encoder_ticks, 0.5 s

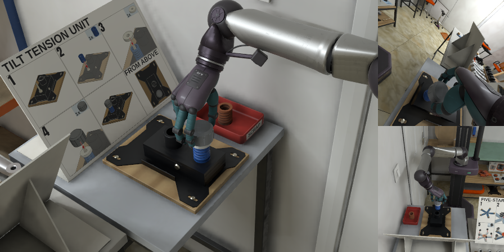R joints 52 77 81 55 -37 89 -89, 605 -143 131, 0 0 -100, -1 100 0, 60, tips 15 9 124, 24 84 126, 6 85 125, -10 40 66, -21 39 59. Torso joints 641. Camera 52 450 819, 54 -55 -64, -74 -67 -6
2642,2920,2969,2679,1628,3061,1041,60,15,9,124,24,84,126,6,85,125,-10,40,66,-21,39,59,641

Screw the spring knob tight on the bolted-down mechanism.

2661,2914,2967,2708,1632,3023,1082,38,15,21,124,24,72,126,6,72,125,-10,40,66,-21,40,59,641
